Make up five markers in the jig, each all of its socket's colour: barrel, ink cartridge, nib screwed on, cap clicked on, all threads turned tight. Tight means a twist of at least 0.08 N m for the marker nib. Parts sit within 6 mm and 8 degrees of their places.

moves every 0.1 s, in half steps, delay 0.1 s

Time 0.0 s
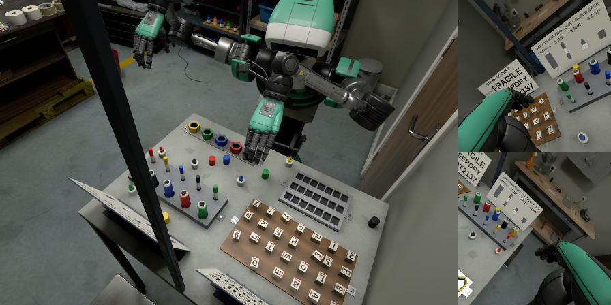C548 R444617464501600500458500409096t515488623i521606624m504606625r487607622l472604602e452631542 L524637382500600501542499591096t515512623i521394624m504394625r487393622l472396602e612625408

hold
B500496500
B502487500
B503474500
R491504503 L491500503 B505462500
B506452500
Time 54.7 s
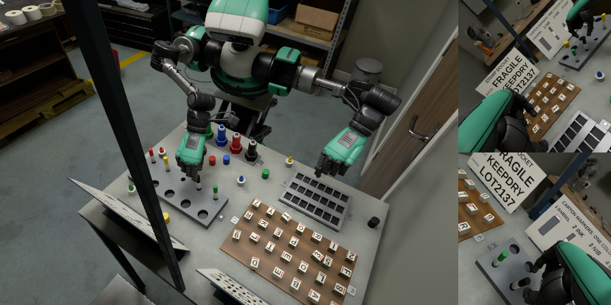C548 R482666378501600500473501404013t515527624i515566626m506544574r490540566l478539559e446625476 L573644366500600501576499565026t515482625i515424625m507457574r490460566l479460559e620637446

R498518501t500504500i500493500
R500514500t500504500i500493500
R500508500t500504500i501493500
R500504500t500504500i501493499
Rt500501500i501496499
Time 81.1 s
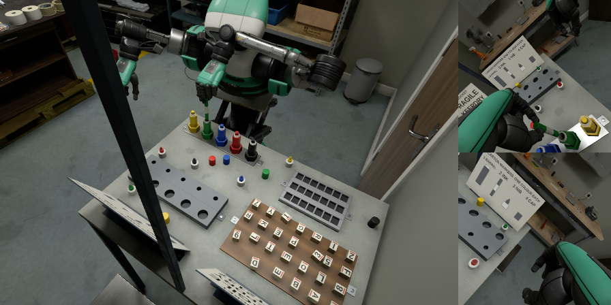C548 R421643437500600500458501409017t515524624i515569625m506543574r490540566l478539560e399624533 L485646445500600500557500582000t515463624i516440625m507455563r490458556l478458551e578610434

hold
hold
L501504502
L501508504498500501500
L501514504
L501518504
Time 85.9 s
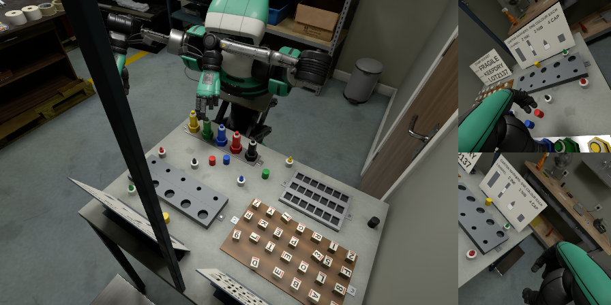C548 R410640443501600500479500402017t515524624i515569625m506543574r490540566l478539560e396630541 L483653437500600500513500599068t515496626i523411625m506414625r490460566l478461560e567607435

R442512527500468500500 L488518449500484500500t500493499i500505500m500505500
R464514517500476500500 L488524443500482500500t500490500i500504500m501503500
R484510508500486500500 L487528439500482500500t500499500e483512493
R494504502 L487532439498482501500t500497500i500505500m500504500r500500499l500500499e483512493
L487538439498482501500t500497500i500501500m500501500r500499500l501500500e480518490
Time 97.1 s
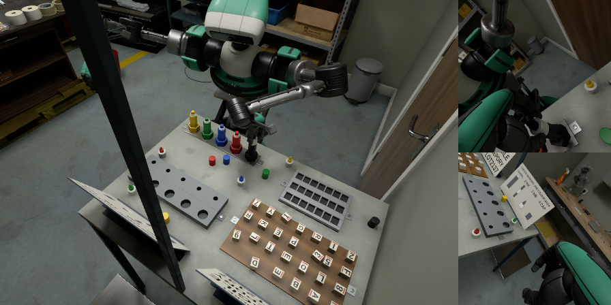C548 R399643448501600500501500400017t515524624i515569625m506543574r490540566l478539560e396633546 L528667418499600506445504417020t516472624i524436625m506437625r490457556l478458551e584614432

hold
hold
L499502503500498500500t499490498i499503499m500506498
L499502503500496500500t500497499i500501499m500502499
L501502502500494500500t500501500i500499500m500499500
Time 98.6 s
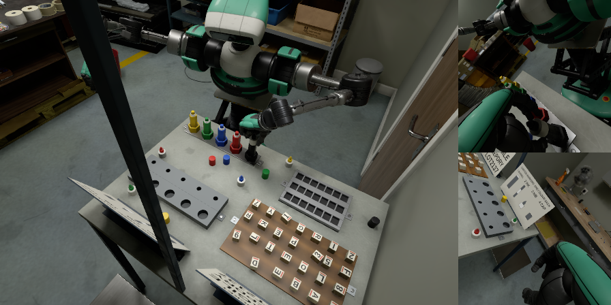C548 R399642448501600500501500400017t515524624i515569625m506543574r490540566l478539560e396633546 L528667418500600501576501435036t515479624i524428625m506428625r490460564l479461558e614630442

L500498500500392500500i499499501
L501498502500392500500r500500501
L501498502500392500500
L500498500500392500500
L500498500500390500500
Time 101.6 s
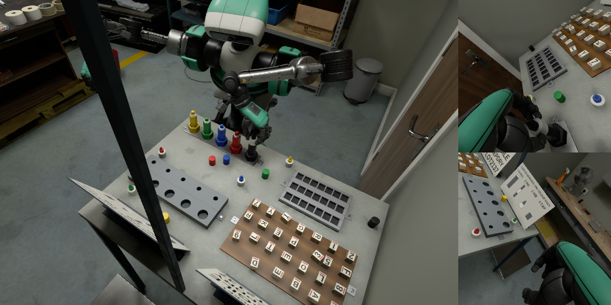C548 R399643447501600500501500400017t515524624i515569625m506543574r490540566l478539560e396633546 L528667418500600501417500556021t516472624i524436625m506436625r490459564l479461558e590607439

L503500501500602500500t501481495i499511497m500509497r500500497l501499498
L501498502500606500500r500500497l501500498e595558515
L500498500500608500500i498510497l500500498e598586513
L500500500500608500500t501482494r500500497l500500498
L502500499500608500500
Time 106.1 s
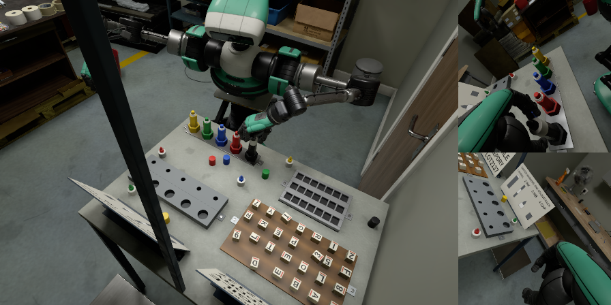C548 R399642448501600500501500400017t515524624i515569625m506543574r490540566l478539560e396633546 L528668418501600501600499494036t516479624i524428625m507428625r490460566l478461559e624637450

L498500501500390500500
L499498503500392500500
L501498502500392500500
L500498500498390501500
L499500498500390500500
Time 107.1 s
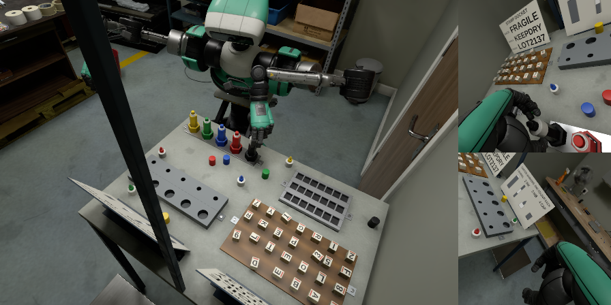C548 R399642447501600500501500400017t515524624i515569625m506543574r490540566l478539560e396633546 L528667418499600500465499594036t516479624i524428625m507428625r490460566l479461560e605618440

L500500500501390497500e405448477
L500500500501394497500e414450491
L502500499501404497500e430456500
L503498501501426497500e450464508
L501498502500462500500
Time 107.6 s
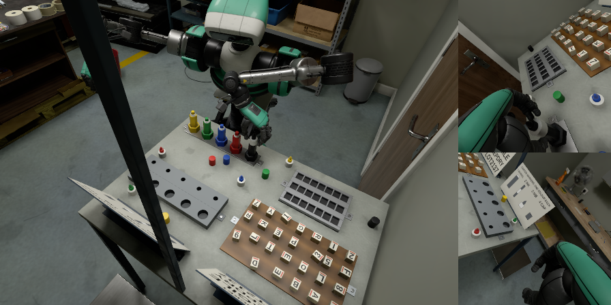C548 R399642447501600500501499400017t515524624i515569625m506543574r490540566l478539560e396633546 L528668418500600500406500533036t516479624i524428625m507428625r490460566l479461560e585606438

L500498500500488500500
hold
hold
L501500502500504500500t499495500i500505500m500505500
L501500502500506500500
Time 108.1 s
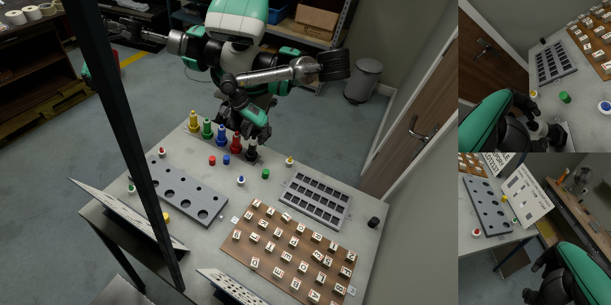C548 R399642448501600500501500400017t515524624i515569625m506543574r490540566l478539560e396633546 L528667418500600500404500528034t515478624i524429625m507429625r490460566l479461560e584606438

L501500502500506500500t500495500i500505500m500505500
L500500500500506500500t500496500i500505500m500505500
L500500500500506500500t500496500
L500500500500512500500t500497499i499501499m500501499
L500500500500538500500t501489497i499504498m499504498r500500498l500500498
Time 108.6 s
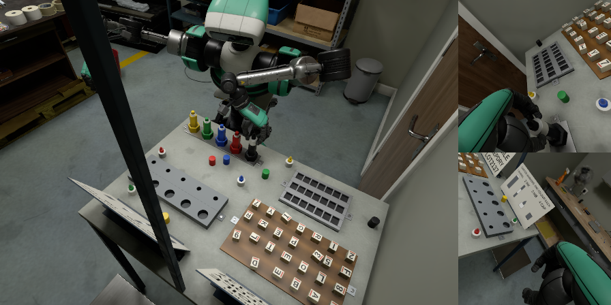C548 R399642448501600500501500400017t515524624i515569625m506543574r490540566l478539560e396633546 L528668418500600500406500535024t515473625i524435626m507435626r490460566l479461560e585606438

L501500502500566500500t502482495i499508498m499507497r500500497l500500497e543504512
L501500502500590500500t502481494i499510497m499509496r500500497l501500497
L501500502500602500500m500509497r500500497l501499497
L500500500501606502500t500482494i498510497r500500497e596564512
L500498500500608500500r500500497l500500498e600590511
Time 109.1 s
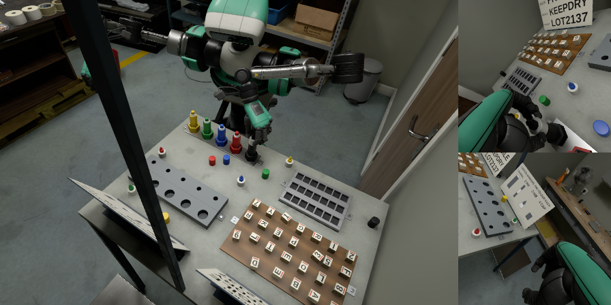C548 R399642448501600499501499400017t515524624i515569625m506543574r490540566l478539560e396633546 L528668418500600501460499591020t516471624i524435625m506436625r490460562l479460555e603614441

L502500499500608500500r500500497l500500498
L503500501500608500500
L501500502500608500500r500499497l500499498
L501500502500608500500
L500500500501610502500
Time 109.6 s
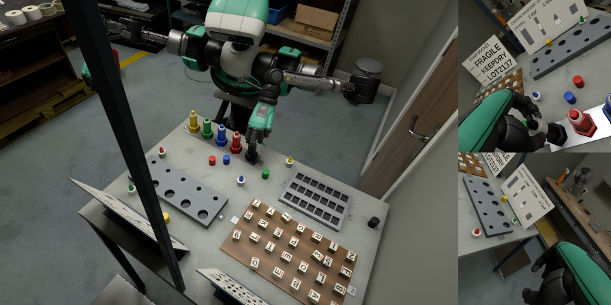C548 R399642448501600500501499400017t515524624i515569625m506543574r490540566l478539560e396633546 L528668418501600501554499584020t516471624i524435625m506436625r490459558l479460552e624636450

L500500500501610502500t499482495r500499499l500499499
L500500500501608502500
L500500500500608500500
L500500500500610500500t500482494r499499499
L500500500500610500500
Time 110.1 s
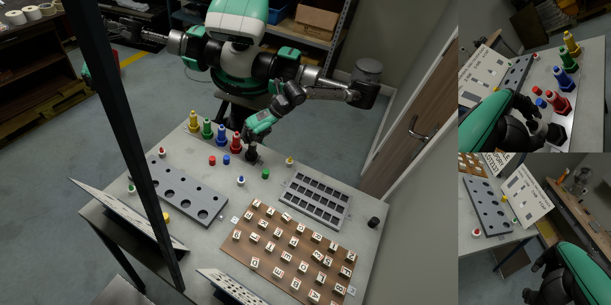C548 R399642448501600500501500400017t515524624i515569625m506543574r490540566l478539560e396633546 L528668418501600500600499501020t515471624i524436625m506436625r490458557l478459551e625640450

L500500500500610500500e451468452
L500500500500608500500
L498500501500608500500
L498500501500610500500e423474447
L500500500500610500500
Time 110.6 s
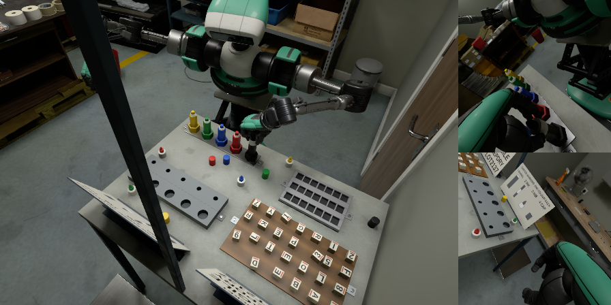C548 R399642447501600500501500400017t515524624i515569625m506543574r490540566l478539560e396633546 L528668418500600500555500417020t515471624i524436625m506436625r490458556l478458551e608633437

L500500500499608498500e420474461
L501500502499608498500
L501500502499608498500e426468478
L500500500499598498500e436434500
L500500500497582499500e447414517
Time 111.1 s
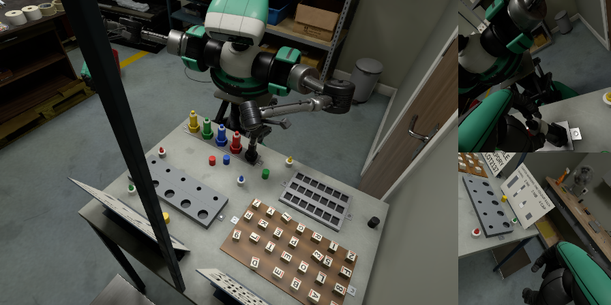C548 R399642447501600500501499400017t515524624i515569625m506543574r490540566l478539560e396633546 L528668418499600501463501407020t515471624i524436625m506436625r490458556l478458551e589623430

L503498501497548499500e467442516
L503498501499518498500
L502500499
hold
hold
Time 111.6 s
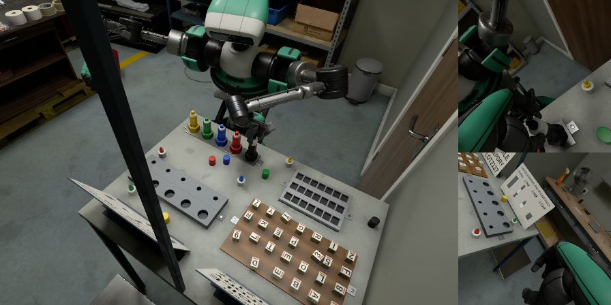C548 R399642447501600500501500400017t515524624i515569625m506543574r490540566l478539560e396633546 L528668418500600501444501417020t515471624i524436625m506436625r490458556l478458551e585616432

L501500502498498501500t500484495i499509498m500508497
L501500502498496501500t500493498i499504499m500504499
L500498500500494500500t500501500i500499500m500499500
L500500500500488500500
L500500500500462500500t500501500i500498500m500498500e517500505
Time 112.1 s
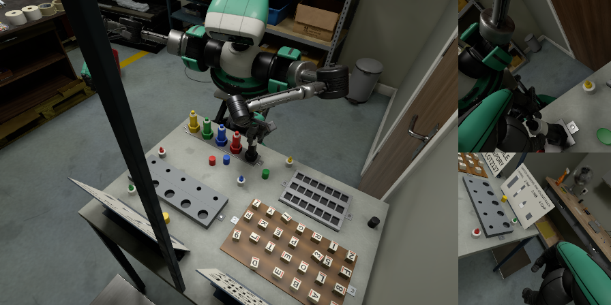C548 R399642448501600500501500400017t515524624i515569625m506543574r490540566l478539560e396633546 L528668418500600500448500414024t514473624i524434625m506434625r490458556l478458551e586616432

L500500500500432500500t500501500i500498500m500498500
L502498499501410502500t500503500i500496500m500496500
L503500501501398502500t501505500i500495500m500495500r500501502l500501502e571532515
L501498502500392500500r500502506l501502505e584546521
L501498502500392500500r500500505l500501504
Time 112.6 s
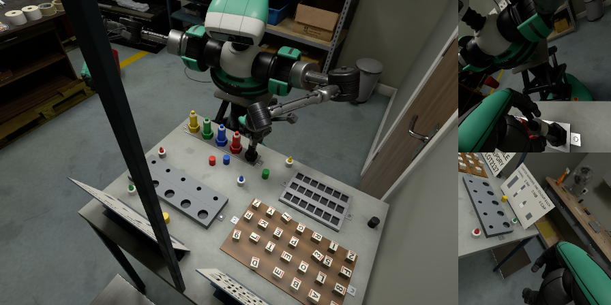C548 R399643447501600500501500400017t515524624i515569625m506543574r490540566l478539560e396633546 L528668418501600500526500403034t515478624i524429625m506429625r490459559l478460553e600622435

L502498499501392502500r500500503
L501498502499392503500r500500502l500500502
L501498502498392501500r500500502e578550551
L501498502500392500500r500500502
L500498500501390502500r500500502l501500502
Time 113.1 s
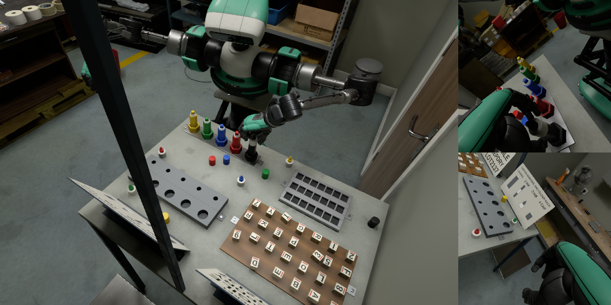C548 R399642448501600500501500400017t515524624i515569625m506543574r490540566l478539560e396633546 L528668418501600501595499469035t515478624i524428625m506428625r490459563l478460557e621634447

L498498501499390503500
L499498503498392501500r500500502
L501498502500392500500r500501501l500501501
L500498500500390500500r500501501
L499498498500390500500
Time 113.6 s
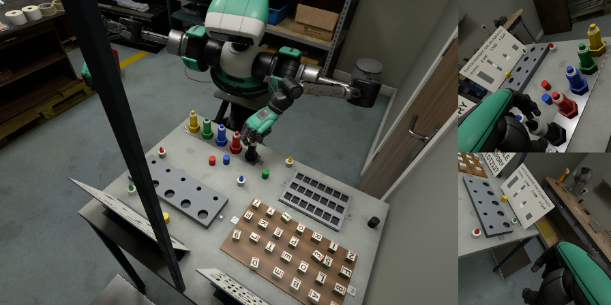C548 R399642448501600500501500400017t515524624i515569625m506543574r490540566l478539560e396633546 L528668418500600501571499570035t515479624i524428625m506428625r490460566l478461559e627640454

L499500498500390500500
L500500500500390500500
L498500501499390498500
L500500500501390497500
L500500500501392497500
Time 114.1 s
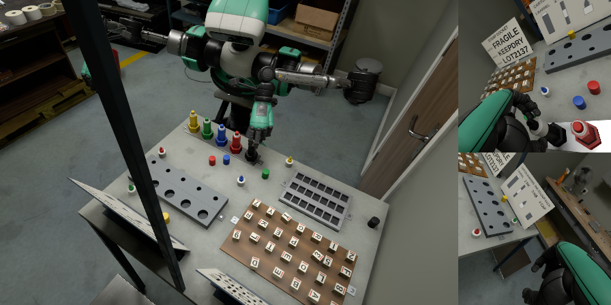C548 R399642448501600500501500400017t515524624i515569625m506543574r490540566l478539560e396633546 L528668418499600501490499600035t515479624i524428625m506428625r490460566l478461560e612623443

L500500500501390497500e398434464
L500500500501390497500e402440476
L500498500501392497500e411444489
L501500502501402497500e425452499
L500498500501418497500e443460506
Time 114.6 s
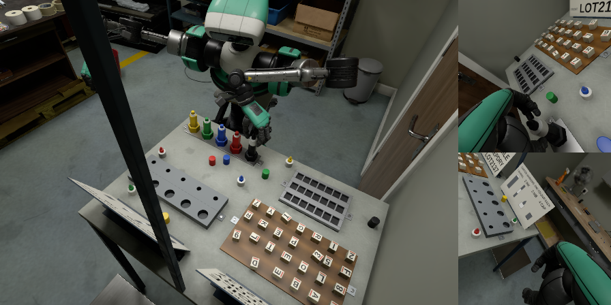C548 R399642448501600500501500400017t515524624i515569625m506543574r490540566l478539560e396633546 L528668418500600500413500549035t515479624i524428625m506428625r490460566l478461560e589609437

L502498499500450500500
L502498499500482500500
hold
hold
L498500501500502500500t500498500i500503500m500503500
L498500501500504500500t500492500i500505500m500505500
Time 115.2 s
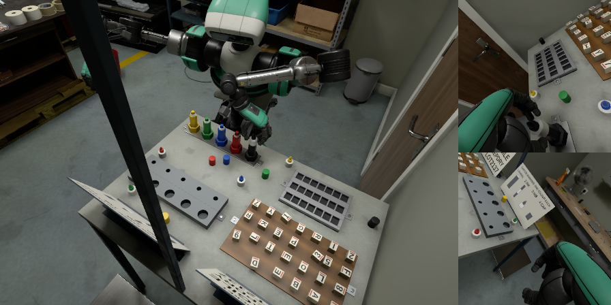C548 R399642448501600500501500400017t515524624i515569625m506543574r490540566l478539560e396633546 L528668418500600500404500529035t515478624i524428625m506428625r490460566l478461560e585606438

L501500502500506500500t500491500m500505500
L503500501500506500500t500496500i500505500m500505500
L500498500500506500500t500502500i500505500m500505500
L500498500500512500500t500496499i499502499m500502499
L500500500500540500500t501483495i499505498m500505497r500500498l501499498
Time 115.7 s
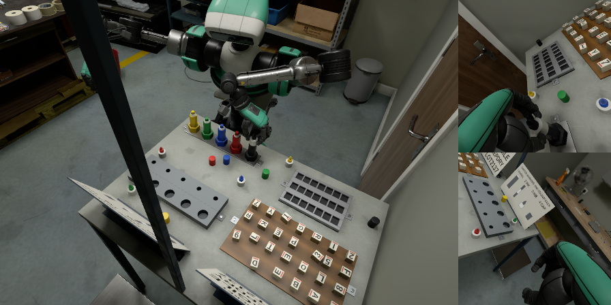C548 R399642448501600500501500400017t515524624i515569625m506543574r490540566l478539560e396633546 L528668418500600501406500534024t515474624i524435626m506435626r490460566l478461560e586606438

L501500502500570500500t503472491i498508497m500509496r500500497e545506512
L501500502500592500500t503472490i498512497m500512495r500500497l501499497
L503500501500604500500i498513496m500513495r500500497
L500500500501610502500r500500497l501500498
L500500500501612502500r500500497l500500498e602590518
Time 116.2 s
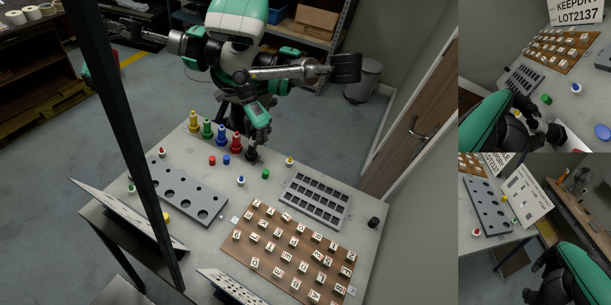C548 R399642448501600499501499400017t515524624i515569625m506543574r490540566l478539560e396633546 L528668418500600501453499588020t516470624i523434625m506434625r490460562l479460556e604614442

L501500502500612500500r500500497l500500498
L503500501500612500500
L503500501500612500500r500499497l500499498
L501500502500612500500
L500500500500612500500
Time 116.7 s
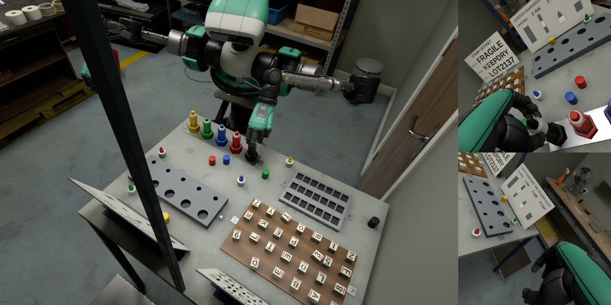C548 R399642448501600500501500400017t515524624i515569625m506543574r490540566l478539560e396633546 L528668418501600501551499586020t516470624i523434625m506434625r490459558l478459553e625637451

L500500500501614502500t502474490r500499499l500499498
L500500500501614502500
L500500500503612501500
L500500500502612499500r500499499e469472467
L500500500500614500500
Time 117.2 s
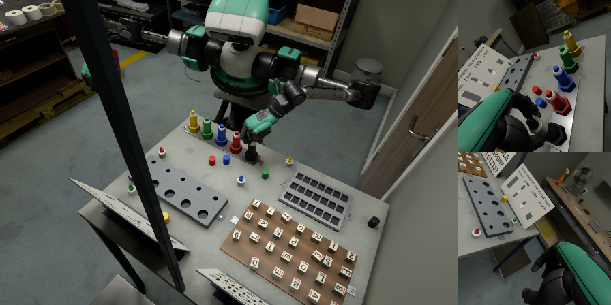C548 R399642448501600500501499400017t515524624i515569625m506543574r490540566l478539560e396633546 L528668418501600501600499501020t515470624i523434625m506434625r490458557l478458551e624639449

L500500500501614502500
L498500501501612502500e431466444
L498500501500612500500
L500500500499612498500
L498500501499614498500e416474456
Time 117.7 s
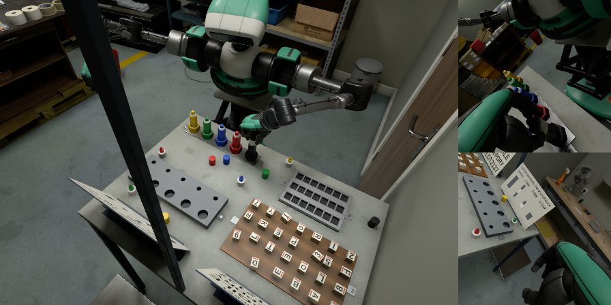C548 R399643447501600500501500400017t515524624i515569625m506543574r490540566l478539560e396633546 L528668418500600501553500415020t515470624i523434625m506434625r490458556l478458551e605631435

L500500500500610500500e418468466
L501500502499594498500
L501500502499576498500
L503500501499562498500e462476495
L503500501499552498500t497474490m500510496e467450508
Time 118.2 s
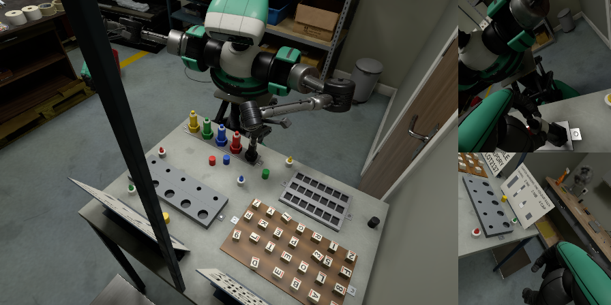C548 R399643447501600500501500400017t515524624i515569625m506543574r490540566l478539560e396633546 L527668418500600501471501404019t520470624i523434625m506437625r490458556l478458551e590625429

L503498501497542499500e473446514
L503498501498534501500t495474490m500509496e479458512
L502500499500522500500
Lt493474490i499514496
hold
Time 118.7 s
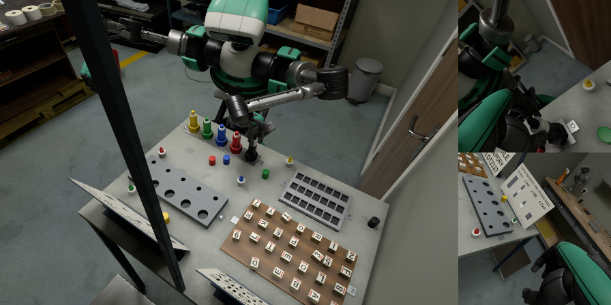C548 R399642448501600499501499400017t515524624i515569625m506543574r490540566l478539560e396633546 L527668418500600501444501417019t521469624i523434625m506437624r490458556l478458551e585617432

hold
L504498501t494481493i499510497m500506497
L503496501t497493498i500503499m500502499
L503492501t500501500i500499500m500499500e498486507
L503486501t500501500i500499500m500499500e497482510
L503472501t500501500i499498500m500498500e495472515
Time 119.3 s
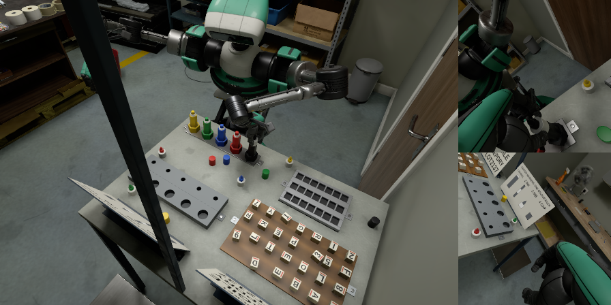C548 R399643447501600500501500400017t515524624i515569625m506543574r490540566l478539560e396633546 L528667418500600501444501417022t521471624i524433625m505436625r490458556l478458551e585615433

L500460500500498500500t500502500i499497500m500498500e491458522
L497450499498488501500t499506500i500494500m500494500r500501501l500501501e489452527
L497450497498474501500t497511500i500490500m501489500r500503503e494464524
L493458479500442500500t496510500i500493500r500502506l501502505e508504499
L487468458500410500500t496506500i500497500l501501504e522542477
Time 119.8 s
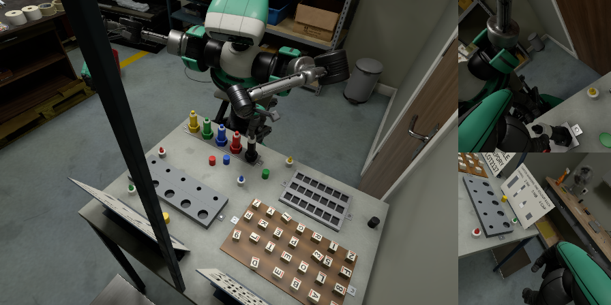C548 R399643448501600500501500400017t515524624i515569625m506543574r490540566l478539560e396633546 L527656417500600500456500410040t519480624i523424625m506427625r490460558l478459552e584607437

L483484440500394500500e524554472
L479500429500392500500r500500502l501501503e524552479
L475514426501390502500t499500500r500500502e526546482
L474530428501390502500r500500502l500501503e536550489
L478550433498390501500r500500502
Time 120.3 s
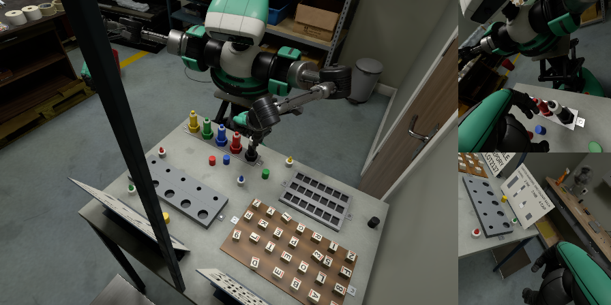C548 R399643448501600500501500400017t515524624i515569625m506543574r490540566l478539560e396633546 L522655400501600501549501413046t515484624i523423625m506423625r490460564l479461557e590620432

L481566441498390501500r500500502
L486578456498396501500m500499500l500499501
L491580474499408503500e563518526
L495566487497432503500e549514523
L497544497496456501500e536516517
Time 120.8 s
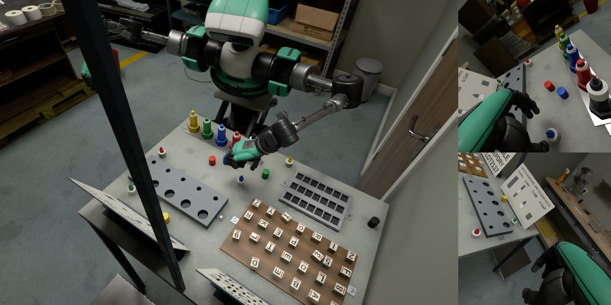C548 R399642447501600500501500400017t515524624i515569625m506543574r490540566l478539560e396633546 L518674388501600502599500485046t515484624i523423625m506423625r490460566l478461559e604626436

L498524501498478501500
L498506501498492501500
hold
hold
L502516499t500497500i500503500m500502500
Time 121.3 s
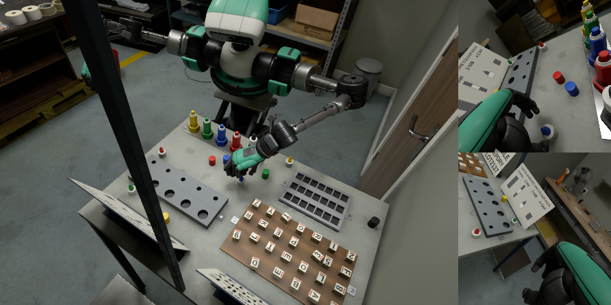C548 R399642448501600500501500400017t515524624i515569625m506543574r490540566l478539560e396633546 L517678388500600501600500500046t515484624i523423625m506422625r490460566l478461560e607628437

L502532499t500495500i500505500m500504500
L503542501t500495500i500505500
L501542502t500496500i500505500m500504500
L501536502t500496500i500505500m500504500
L500524500t500496500i500505500m500504500
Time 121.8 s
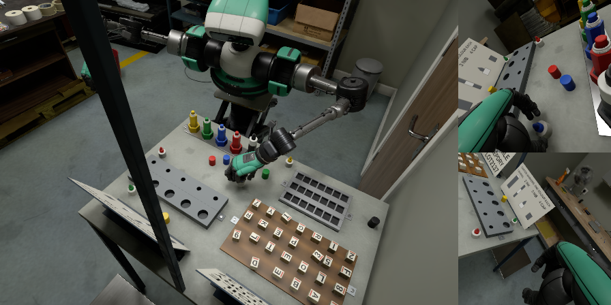C548 R399642447501600500501500400017t515524624i515569625m506543574r490540566l478539560e396633546 L518687388500600501600500499035t515478624i523429625m506427625r490460566l478461560e607632436

L500510500t500496500i500505500m500504500
Lt500496500i500505500m500504500
Lt500496500i500505500m500504501
Lt500501500i500501500m500504501
L500490500500498500500m500505500
